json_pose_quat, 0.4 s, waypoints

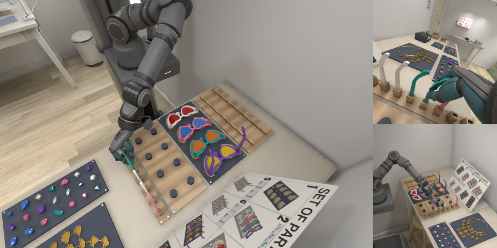R 511 -201 914, 44 -1 -90, -2 -100 0, 0, tips 13 32 105, 14 46 106, 6 37 62. Base. Camera 799 -150 1434, -50 29 -82, 52 85 -2
{"arm": {"position": [0.511, -0.201, 0.914], "rotation": [0.002, 0.975, -0.010, 0.224], "gripper": 0.000, "thumb": [0.013, 0.032, 0.105], "index": [0.014, 0.046, 0.106], "middle": [0.006, 0.037, 0.062]}, "base": [0.000, 0.000, 0.000]}

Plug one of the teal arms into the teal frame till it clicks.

{"arm": {"position": [0.515, -0.178, 0.969], "rotation": [0.001, 0.976, -0.009, 0.220], "thumb": [0.014, 0.040, 0.102], "index": [0.015, 0.037, 0.104], "middle": [0.006, 0.037, 0.057]}}
